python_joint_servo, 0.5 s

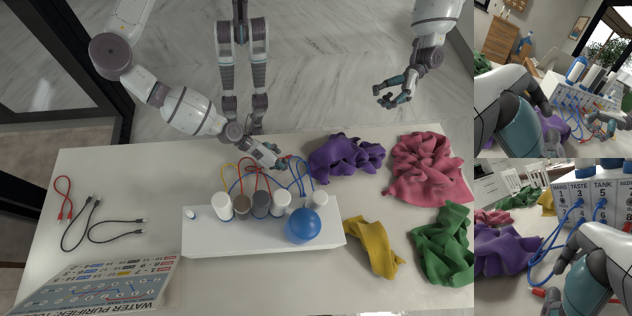R joints 85 29 -117 92 -4 -6 139, 620 122 43, -26 66 -71, 93 36 0, 11, tips 24 36 133, 26 81 135, 8 54 93. L joints 115 94 -146 97 18 45 110, 476 479 189, 8 -90 -43, -98 -1 -18, 11, tips 24 -36 133, 26 -81 135, 9 -55 93. Torso joints 554. Base. Camera 1055 -42 970, -43 -2 -90, 6 100 -5
right.servo_j([1.483, 0.505, -2.050, 1.613, -0.065, -0.113, 2.431])
right.gripper.move(0.011)
right.move_thumb(0.024, 0.036, 0.133)
right.move_index(0.026, 0.081, 0.135)
right.move_middle(0.008, 0.054, 0.093)
left.servo_j([2.010, 1.635, -2.552, 1.695, 0.319, 0.782, 1.923])
left.gripper.move(0.011)
left.move_thumb(0.024, -0.036, 0.133)
left.move_index(0.026, -0.081, 0.135)
left.move_middle(0.009, -0.055, 0.093)
torso.move(0.554)
base.move(0.000, 0.000, 0.000)

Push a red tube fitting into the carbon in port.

right.servo_j([1.425, 0.513, -2.017, 1.689, -0.090, -0.373, 2.505])
right.move_thumb(0.024, 0.035, 0.133)
right.move_index(0.025, 0.081, 0.136)
left.servo_j([2.010, 1.633, -2.554, 1.694, 0.322, 0.783, 1.921])
left.move_index(0.026, -0.080, 0.135)
